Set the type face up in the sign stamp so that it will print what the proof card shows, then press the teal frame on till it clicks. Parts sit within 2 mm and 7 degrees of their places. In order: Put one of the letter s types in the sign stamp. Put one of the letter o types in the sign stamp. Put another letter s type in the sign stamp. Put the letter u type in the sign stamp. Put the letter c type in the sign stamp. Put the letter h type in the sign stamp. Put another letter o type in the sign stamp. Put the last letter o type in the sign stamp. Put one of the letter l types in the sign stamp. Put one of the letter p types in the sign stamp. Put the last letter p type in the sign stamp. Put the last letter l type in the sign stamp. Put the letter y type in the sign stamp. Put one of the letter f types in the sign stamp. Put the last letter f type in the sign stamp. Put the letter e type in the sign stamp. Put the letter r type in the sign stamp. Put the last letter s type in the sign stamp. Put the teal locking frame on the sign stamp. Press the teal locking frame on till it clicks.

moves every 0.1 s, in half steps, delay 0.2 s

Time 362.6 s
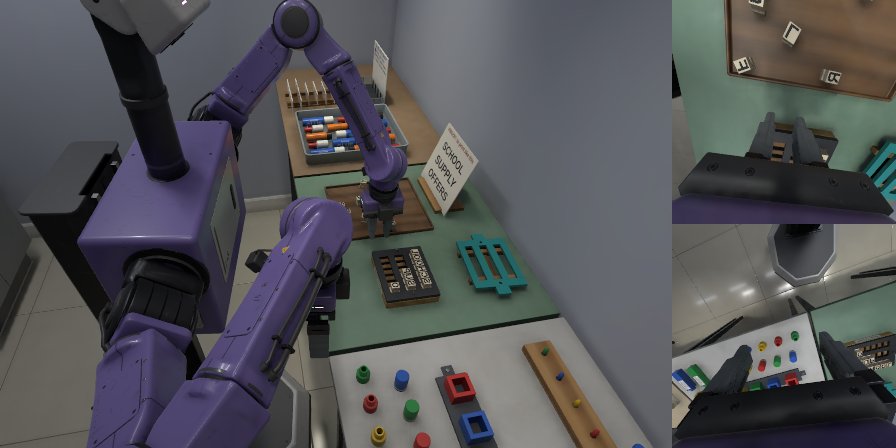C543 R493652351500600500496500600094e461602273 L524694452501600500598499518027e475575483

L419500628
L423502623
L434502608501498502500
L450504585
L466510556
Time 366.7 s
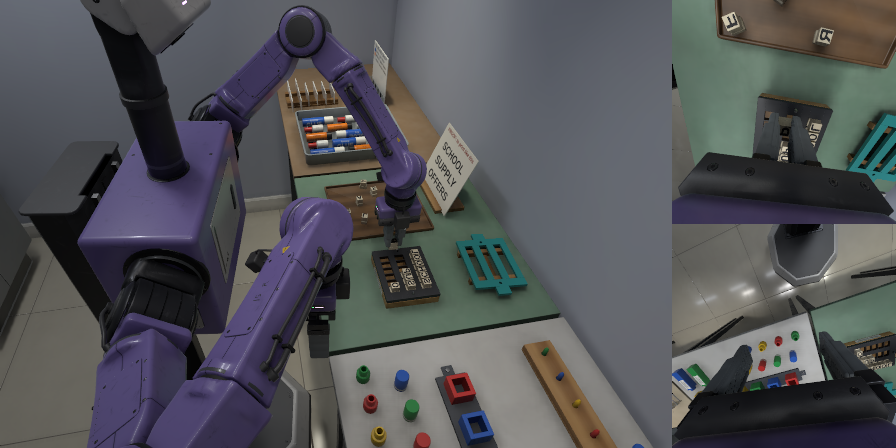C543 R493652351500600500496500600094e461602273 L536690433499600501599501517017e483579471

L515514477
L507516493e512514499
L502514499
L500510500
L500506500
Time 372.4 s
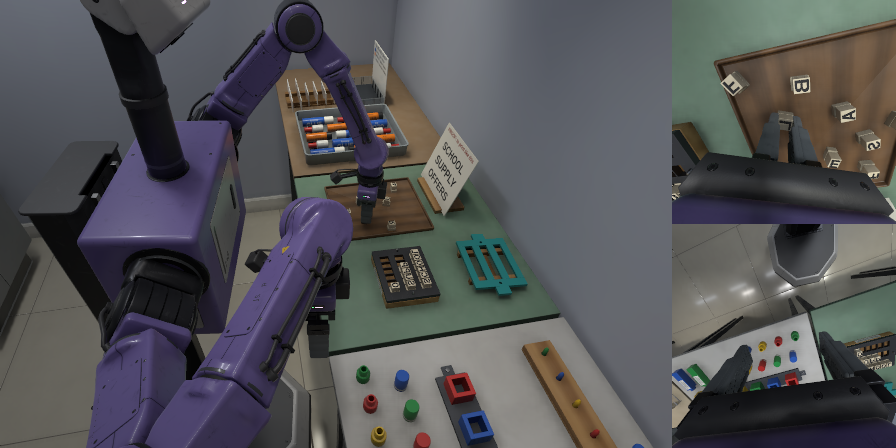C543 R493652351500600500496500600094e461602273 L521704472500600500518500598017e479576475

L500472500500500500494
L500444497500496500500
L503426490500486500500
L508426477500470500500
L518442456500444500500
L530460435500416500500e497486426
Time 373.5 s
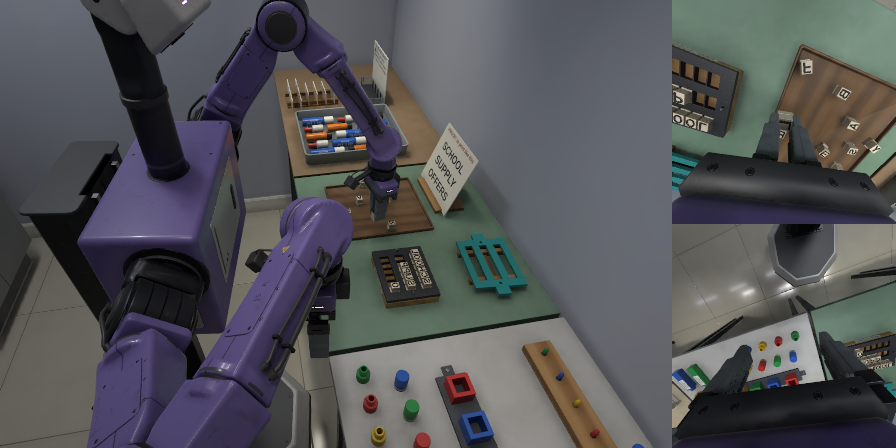C543 R493652351500600500496500600094e461602273 L527690458500600500456500590017e474569461

L546500396499368498500e518526443
L544500400499372498500e521524471
L541500409499380498500e522524482
L531500426499402498500e519520489
L524502444499426498500e515516494
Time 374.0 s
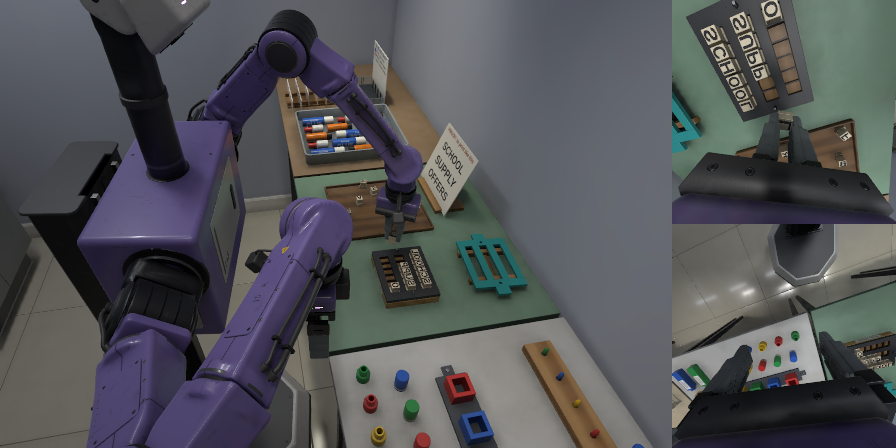C543 R493652350500600500496500600094e461602273 L536690438500600500403500524017e477574444

L513508466499454498500e516514501
L507514485e515512507
L504516495
L500514500
L500510500
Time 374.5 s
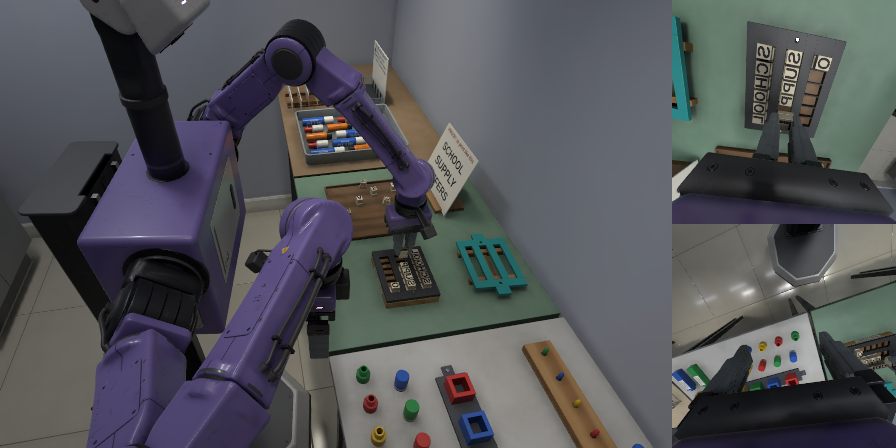C543 R493652350500600500496500600094e461602273 L540691429500600500401500484017e481577443

L500506500
hold
hold
hold
L500512500
L499520498e513512505
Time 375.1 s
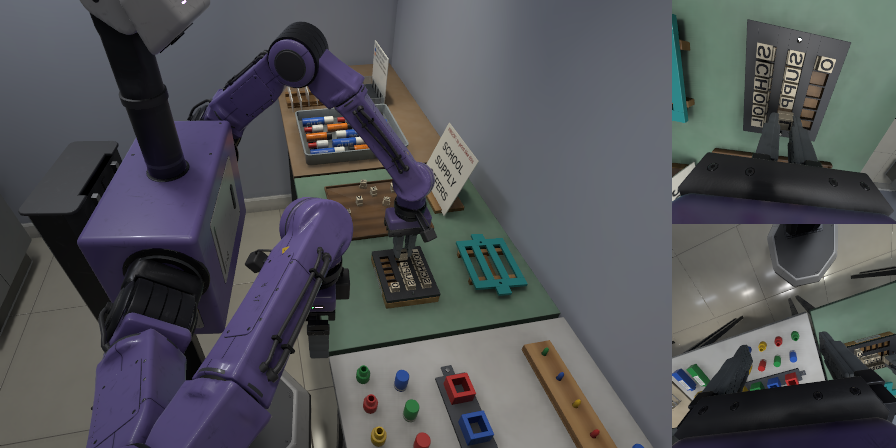C543 R493652351500600500496500600094e461602273 L540693429500600500401500483017e482578443

L499528498e517516510
L500526497e516514513
L502524499
L500520500
L500516500
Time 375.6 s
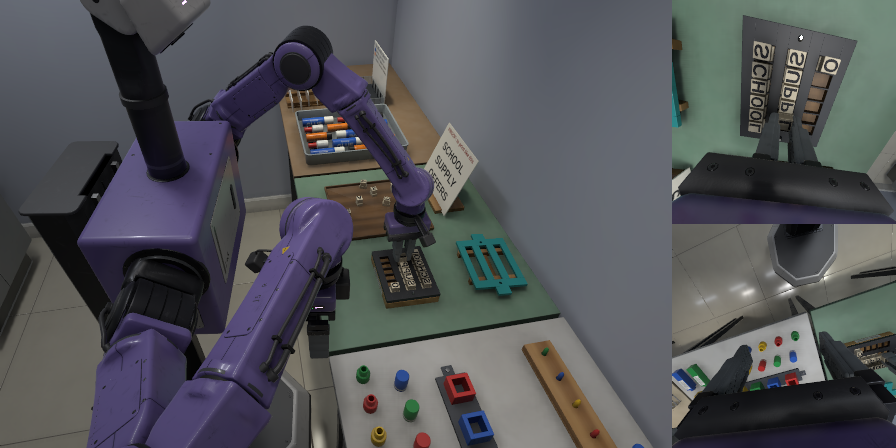C543 R493652351500600500496500600094e461602273 L540697429500600500401500483017e484580444

L502512499
L502508499
hold
hold
hold
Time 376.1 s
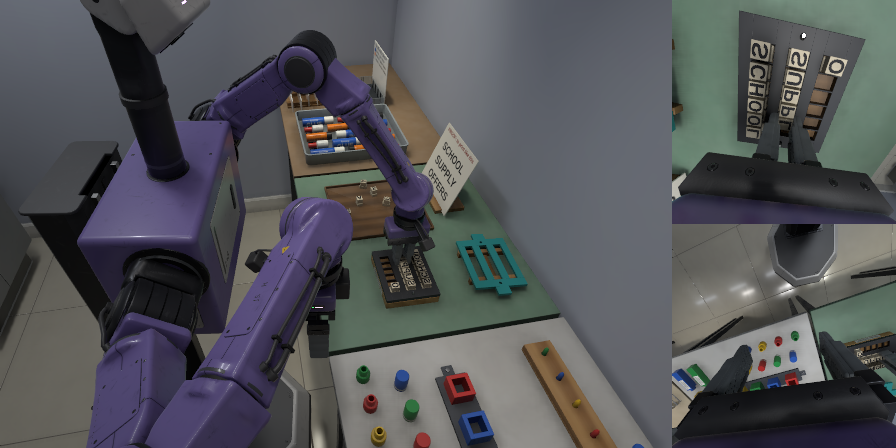C543 R493652351500600500496500600094e461602273 L540700429500600500401500483017e486582444

L502500499500500500510
hold
L500502500
hold
L498492501
L498474501
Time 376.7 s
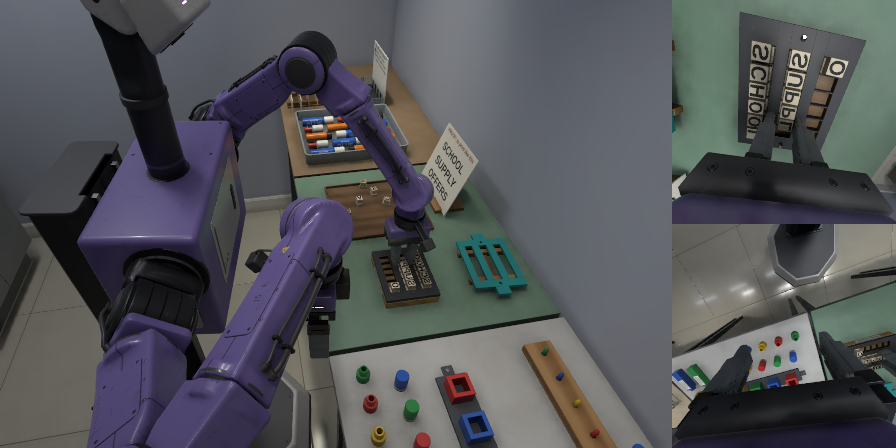C543 R493652351500600500496500600094e461602273 L540700429500600500401500483027e486582444

L497464510
L495468523500504500500
L487478554500506500500
L479488588500512500500
L471494621500514500500
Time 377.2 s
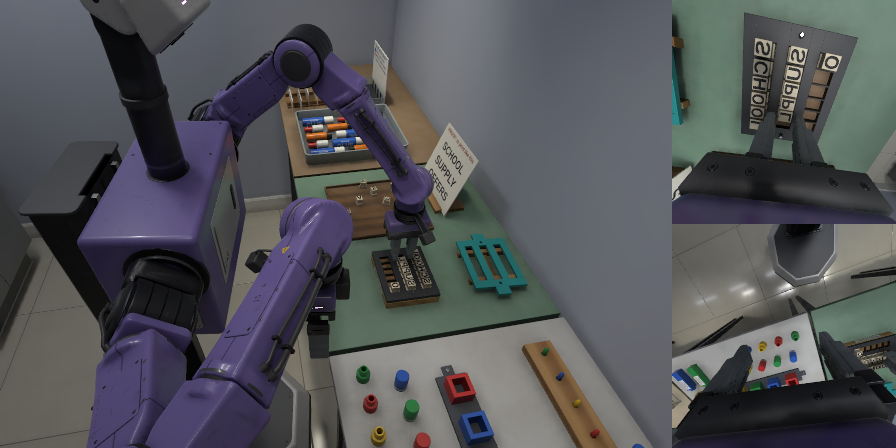C543 R493652350500600500496500600094e461602273 L540695431501600500401501484027e484580445

L465496645500518500500
L459500657501518502500e479478605
L458500662501520502500e475484611
L457500663501520502500
L458500665500520500500
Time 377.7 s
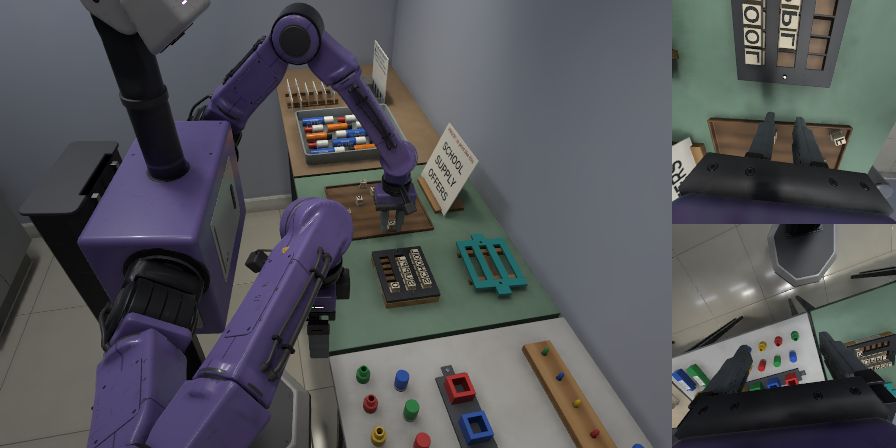C543 R493652351500600500496500600094e461602273 L534694455501600500400501494027e481575459

L458500665500520500500
L458500665501520502500
L458502662501520502500
L461502655501520502500e455514596
L466502635501516502500e459516583
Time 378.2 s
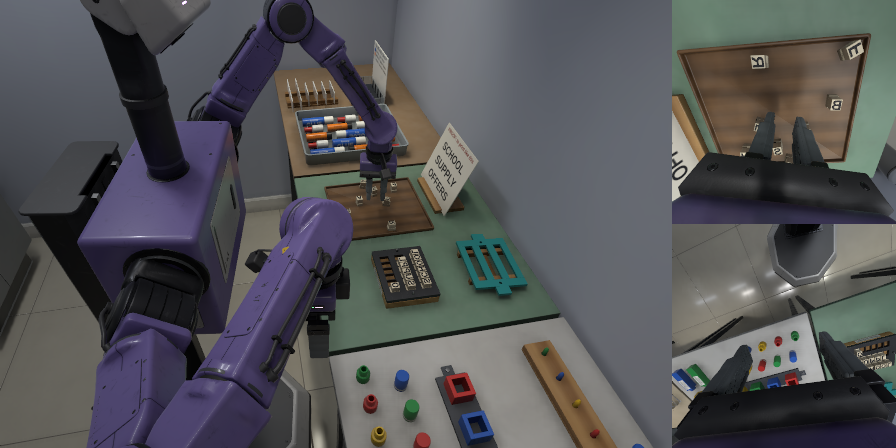C543 R493652351500600500496500600094e461602273 L526694487500600499400501508027e474573481

L474502605503514500500
L481510570
L491520539
L496524518
L499524506500500500500
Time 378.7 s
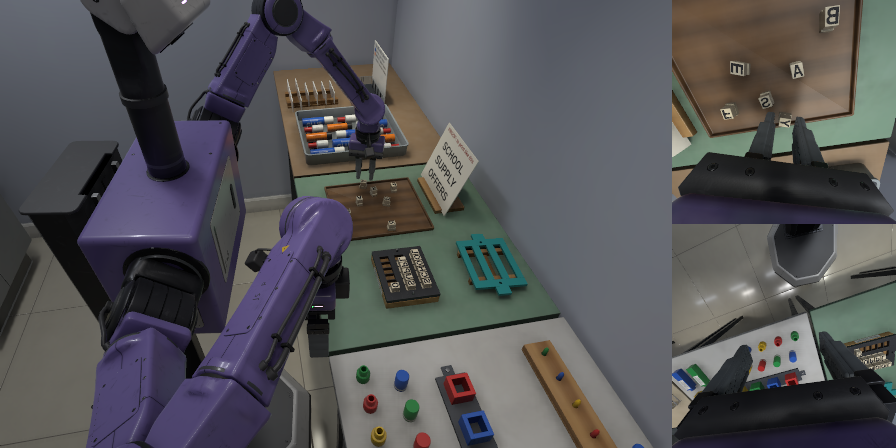C543 R493652351500600500496500600094e461602273 L520695509500600500402500517027e467576496

L501516502
L500510500
hold
hold
hold
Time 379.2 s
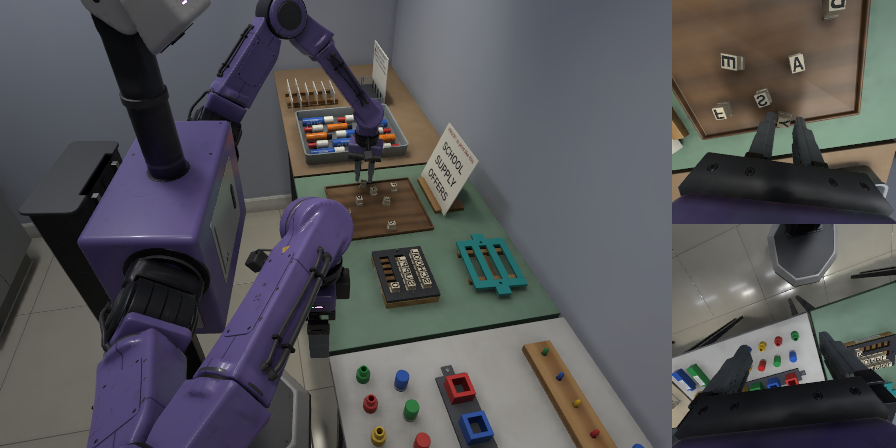C543 R493652351500600500496500600094e461602273 L520699510500600500402500518027e468579497

L500514500500498500500
L498526501
L498532501
L498530501
L500520500
L499512498500500500486
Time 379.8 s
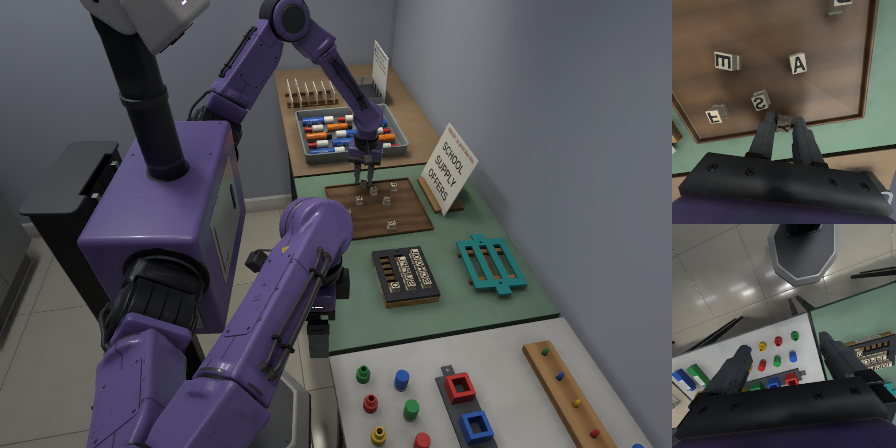C543 R493652351500600500496500600094e461602273 L520703510500600500401500517027e471581498

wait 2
L500502500
L500496500500498500494
L500472500
L502444499500502500500
L504428488500514500500e460462492
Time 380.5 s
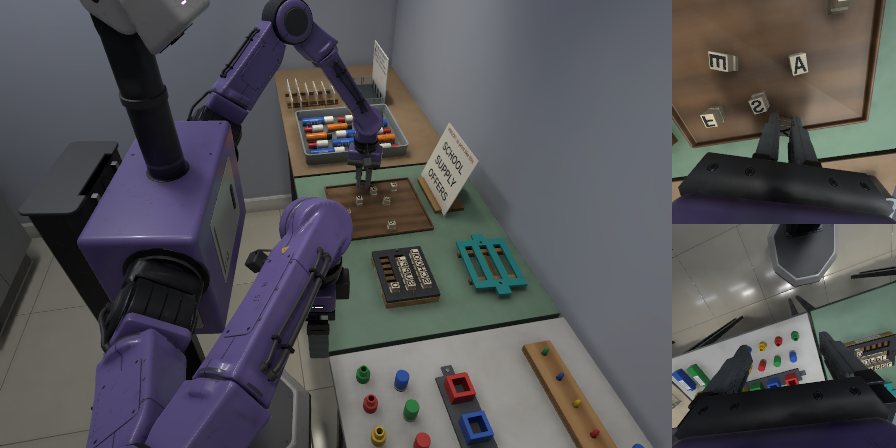C543 R493652351500600500496500600094e461602273 L520704510500600500401500517017e472581498

L505428469500532500500e458466493
L513442442500560500500e469476495
L521460416500588500500e482486496
L528476392500614500500e499498498
L531488378500630500500e512510504
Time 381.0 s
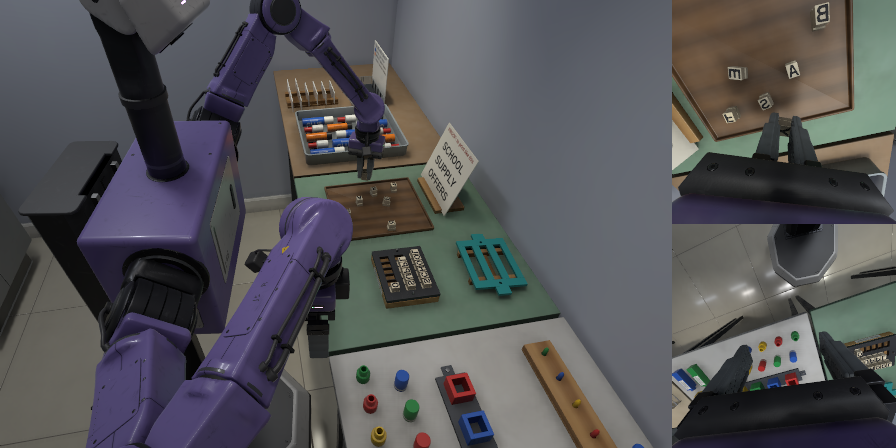C543 R493652351500600500496500600094e461602273 L521693506500600500404500529017e465576496

L532496369500638500500e523518505
L534498368500640500500e532524504
L534500368500642500500e540530501
L533500366500642500500e545534498
L533500366497642500500
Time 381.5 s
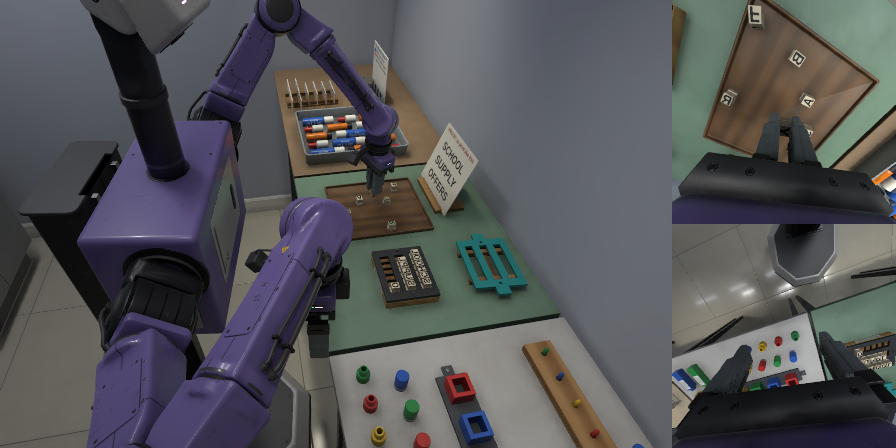C543 R493652351500600500496500600094e461602273 L526690484500600500457500590017e467577496

L534498365497642500500
L534498365497642500500
L533500366499640498500e562546470
L531500370500636500500e562546466
L528500380500626500500e556546465
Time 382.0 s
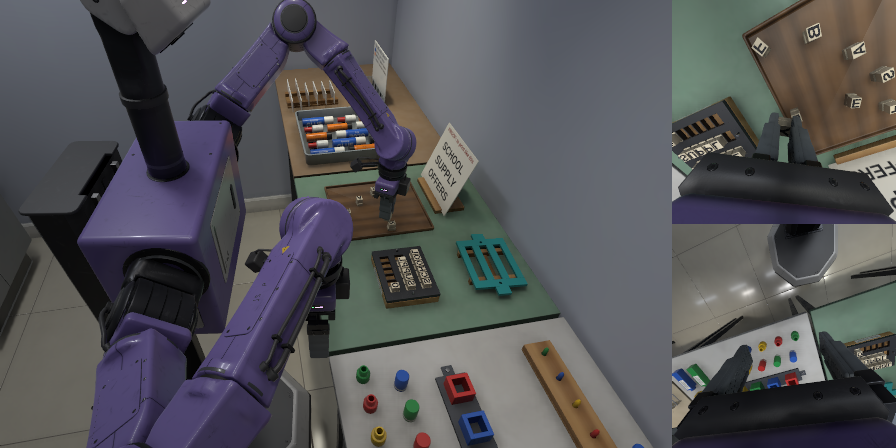C543 R493652351500600500496500600094e461602273 L534690456500600500557500582017e480585493

L524500402499602498500
L518502428497576500500
L510508456497546500500
L505514479
L501516492
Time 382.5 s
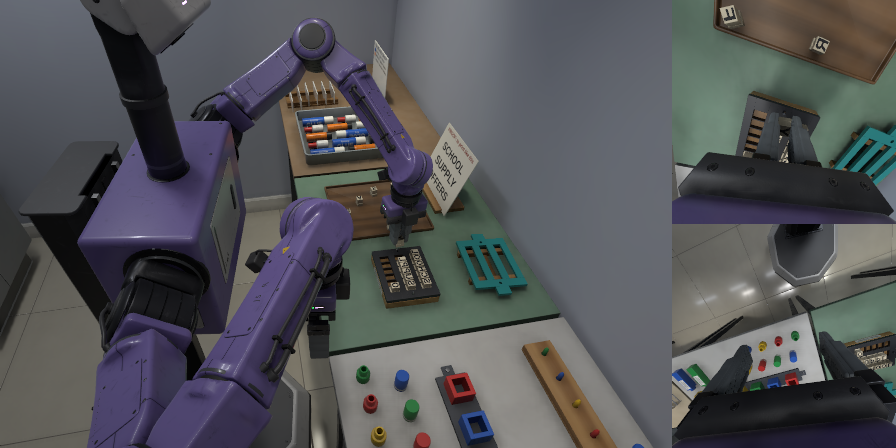C543 R493652350500600500496500600094e461602273 L538690437500600501596500527017e488591487

L499514498
L500510500
hold
L500504500
hold
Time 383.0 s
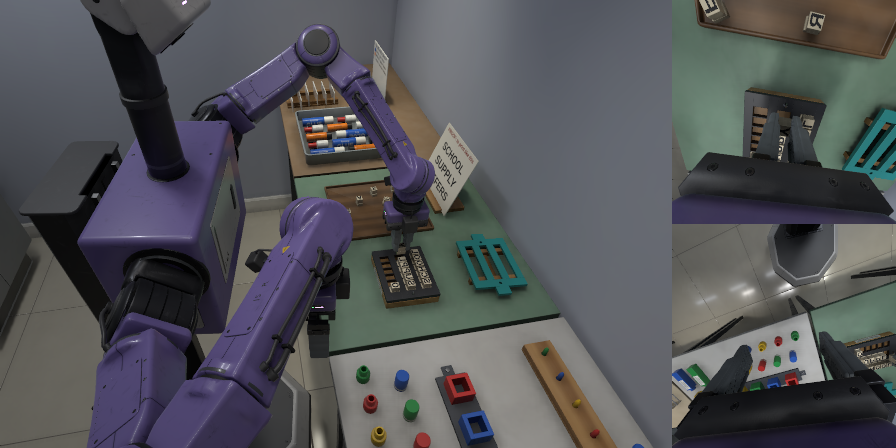C543 R493652351500600500496500600094e461602273 L539692434500600500599500517017e490594486

hold
hold
L498510501
L498520501
L498528501
L500528500
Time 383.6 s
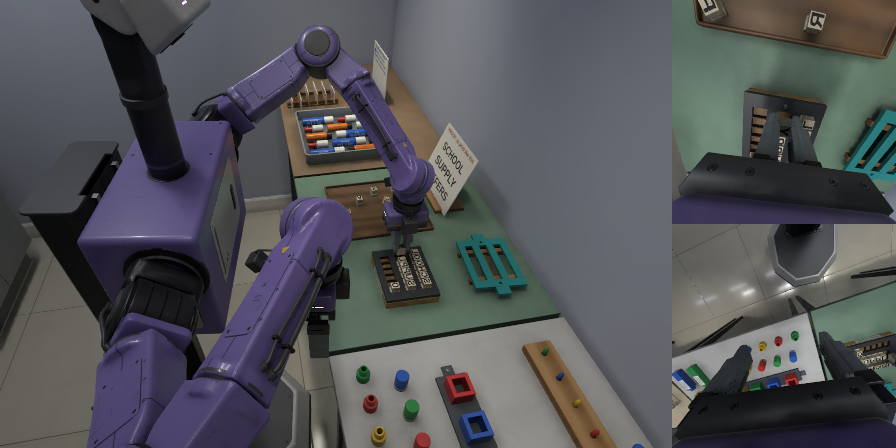C543 R493652351500600500496500600094e461602273 L539693434500600500599500517017e490594486

L502524499
L502520499
L502516499
L503512500
L501508502
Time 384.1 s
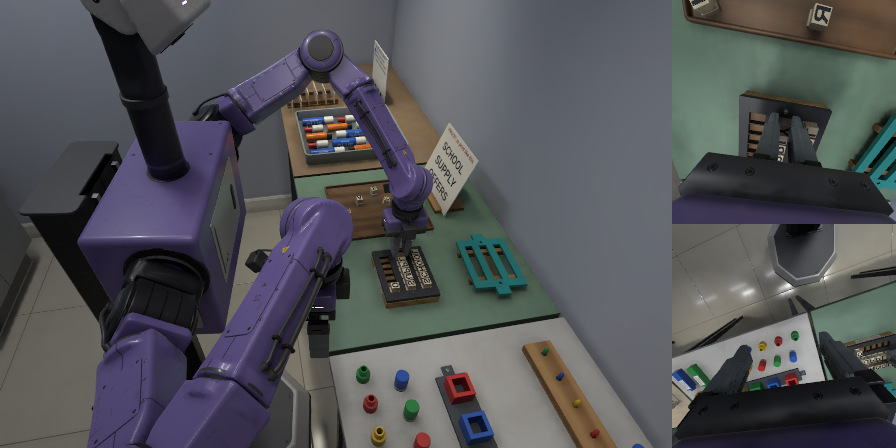C543 R493652351500600500496500600094e461602273 L539698434500600500599500517017e491596485

L501504502
hold
hold
L501502502500500500510
hold
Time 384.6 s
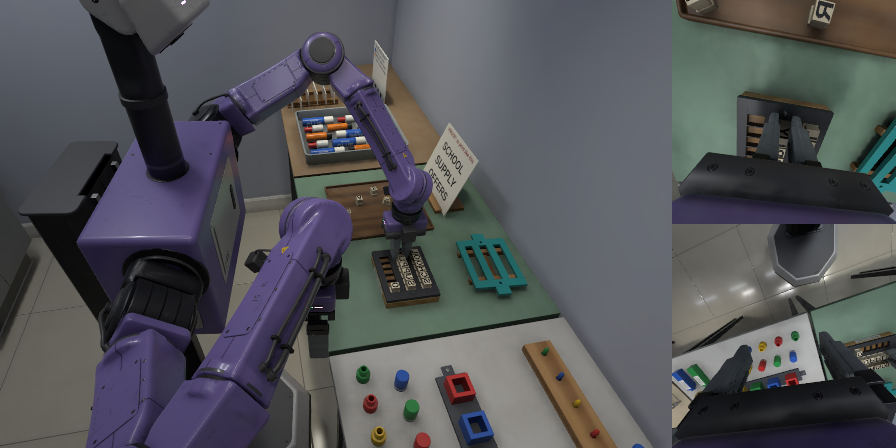C543 R493652351500600500496500600094e461602273 L539699434500600500599500517017e492597485

hold
hold
L500490500
L500474500
L501464509500494500500e486484512
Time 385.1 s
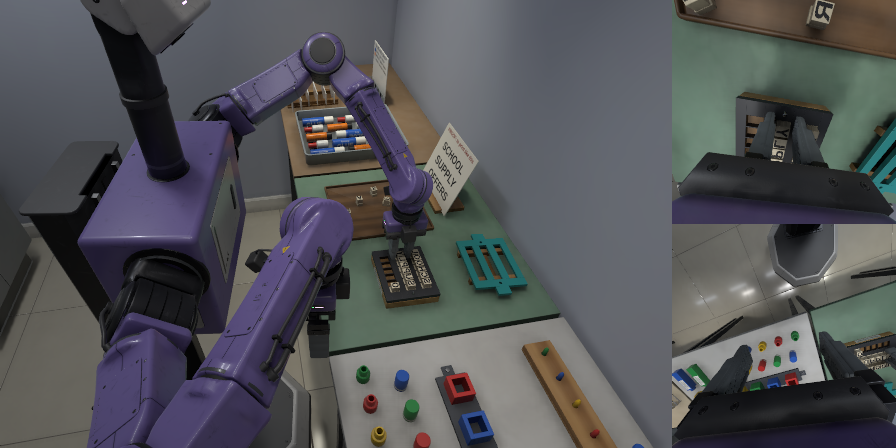C543 R493652351500600500496500600094e461602273 L539700434500600500599500517027e492597485

L501468526500484500500e482484520
L501478556500466500500e475484535
L501488595500444500500e465482547
L504494630500424500500e456484558
L504498654500408500500e449486566
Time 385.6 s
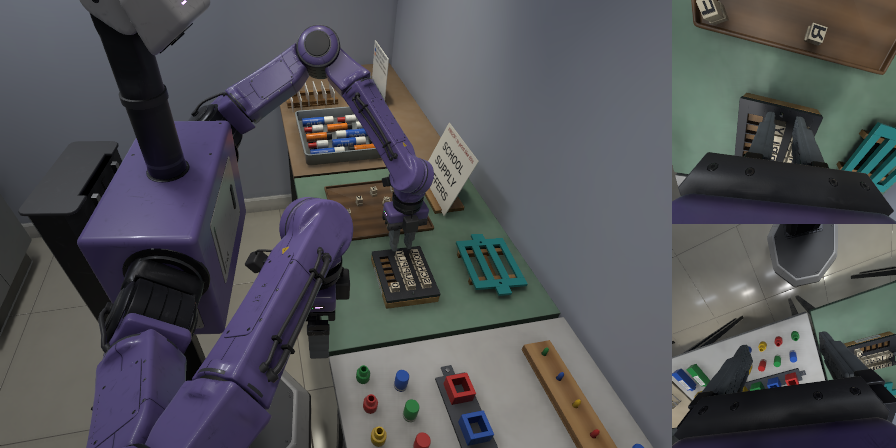C543 R493652350500600500496500600094e461602273 L540694441500600500595500530027e488594489

L504498669501398502500e446488565
L503500674501394502500e447492560
L503500677501394502500e451496555
L504500679500394500500e453498548
L506500675500396500500e461502542
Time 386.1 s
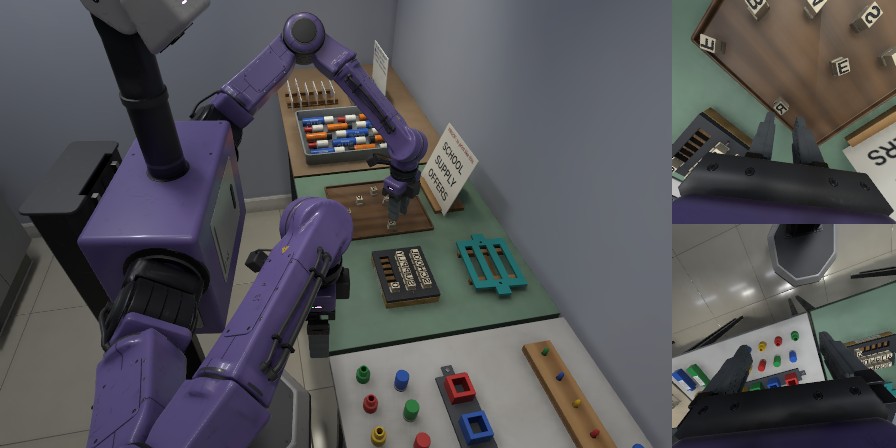C543 R493652351500600500496500600094e461602273 L541694472500600500557500582027e478592502

L506500667500400500500e468506535
L504502644503412500500e479510525
L502502614503432500500e487510516
L500510576503454500500
L500518542
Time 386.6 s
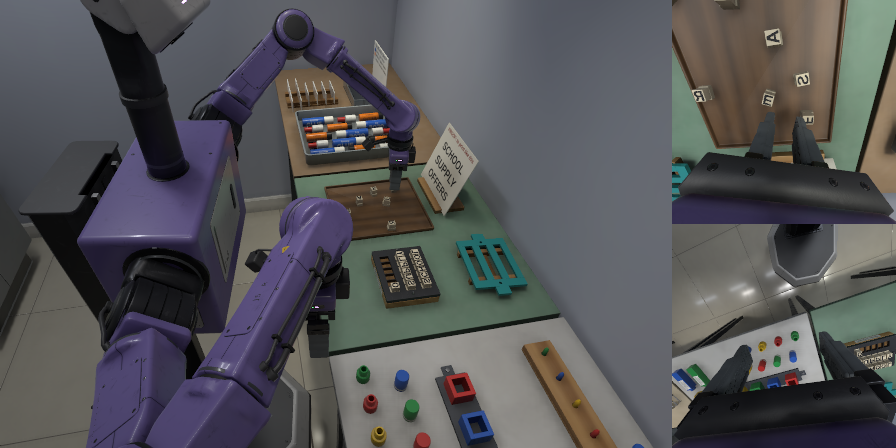C543 R493652351500600500496500600094e461602273 L542694500500600499502501600027e472592508

L501526519
L500524507
L501518502
L500508500500500500500
hold
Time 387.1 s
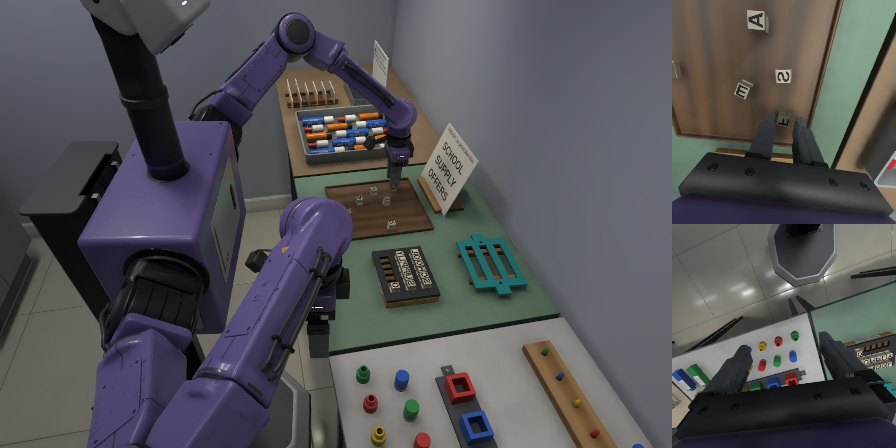C543 R493652351500600500496500600094e461602273 L542698508500600500487500599027e473595509

hold
L499514498
L497526500
L497534500
L498530501
L498522501
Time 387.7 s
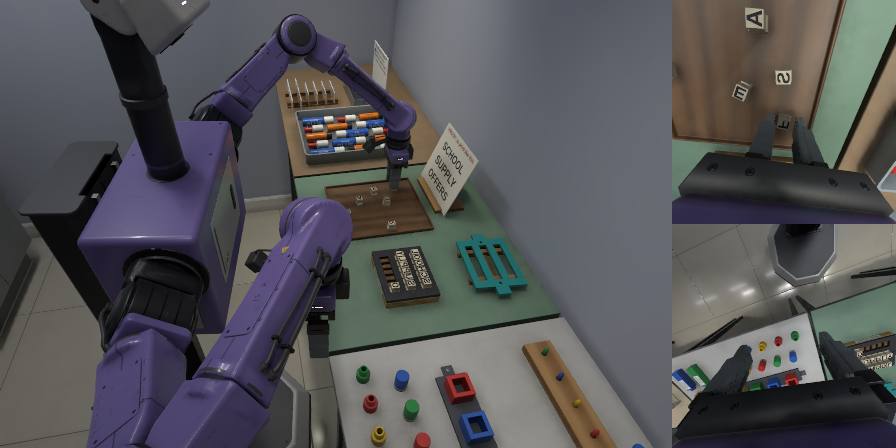C543 R493652351500600500496500600094e461602273 L541701507500600500487500599027e474596509

L500510500500500500486
hold
hold
hold
L500496500
